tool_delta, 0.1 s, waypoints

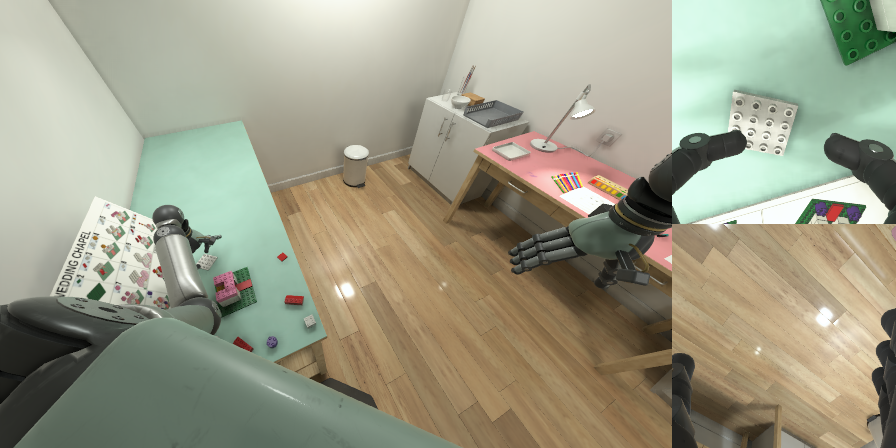R 447 400 224, 0 100 0, -94 0 34, 126, tips 0 -75 145, 23 74 147, 0 74 147, -23 74 147. L -508 733 460, 0 100 0, -9 0 -100, 51, tips 0 36 134, 23 -103 129, 0 -32 133, -23 -99 132. Base. Head 20 49. Camera 799, 0 76 66, 100 0 0

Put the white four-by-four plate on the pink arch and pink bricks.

R500500500i500500500m500500500r500500500 L489491505500500507499t500499497i500500500m500499500r500497498 B500500500
